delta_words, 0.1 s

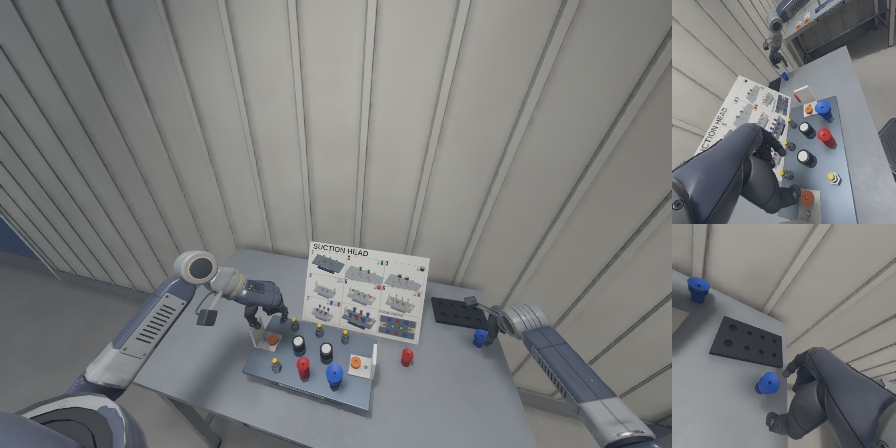R 470 654 402, 0 100 -1, 58 1 81, 36, tips 15 12 124, 15 83 125, 6 43 74, -10 40 66, -21 39 60. L -169 523 352, 0 100 0, -96 0 -27, 29, tips 15 -16 124, 15 -77 125, 6 -44 74, -10 -40 66, -21 -39 60. Base. Camera 766, 0 54 84, 100 0 0

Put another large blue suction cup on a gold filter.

R right 12 down 17 away 18 cw 9 open 1t500500500i500500500m500500500r500500500l500500500 L right 0 open 1t500500500i500499500m500501500r500500500l500500500 B500500500
